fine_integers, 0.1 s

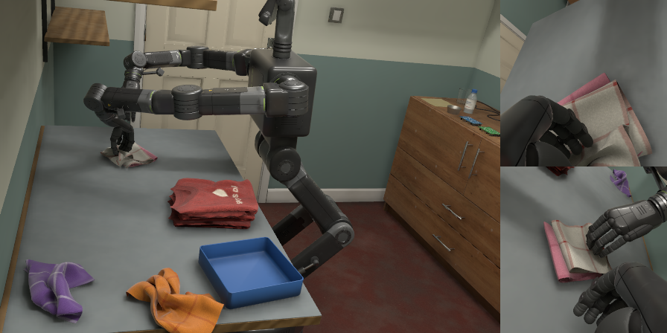R 497 -222 88, 1 6 -100, 17 98 6, 20, tips 15 30 125, 21 64 125, 4 64 125, -12 65 122, -27 67 110. L 542 2 42, 6 5 -100, 79 61 8, 26, tips 15 -26 124, 21 -67 125, 4 -67 125, -12 -68 122, -27 -70 109. Base. Camera 586 1742 784, -26 -88 -40, -96 23 13
49732,-22236,8802,2745,31244,935,1974,1495,2955,12450,2073,6448,12541,397,6410,12514,-1245,6507,12156,-2715,6653,10957,54214,241,4190,13731,27894,1066,2593,1475,-2641,12425,2106,-6730,12493,399,-6738,12491,-1240,-6764,12186,-2744,-6973,10929,0,0,0

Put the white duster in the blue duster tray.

49726,-22227,8807,2745,31243,922,1969,1485,2957,12451,2072,6492,12543,396,6403,12516,-1249,6521,12162,-2707,6650,10959,54351,302,4161,13559,28149,895,3314,1475,-2441,12425,2106,-6930,12493,399,-6938,12491,-1240,-6964,12186,-2744,-7173,10929,3,22,-1
